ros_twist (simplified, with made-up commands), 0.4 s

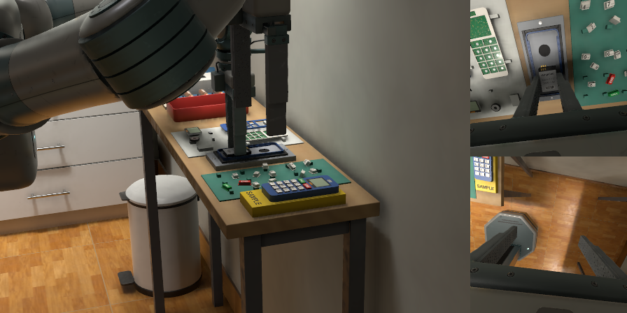R 417 -363 254, 0 0 -100, 0 -100 0, 128. L 536 134 31, 0 0 -100, -2 -100 0, 33. Camera 93 -1325 555, 27 90 -34, 95 -30 -3

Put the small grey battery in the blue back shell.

right_twist: {linear: {x: 0.000, y: 0.000, z: 0.000}, angular: {x: 0.00, y: 0.00, z: 0.00}}
right_gripper: {position: 0.128}
left_twist: {linear: {x: 0.000, y: -0.002, z: 0.000}, angular: {x: 0.00, y: 0.00, z: 0.02}}
left_gripper: {position: 0.048}
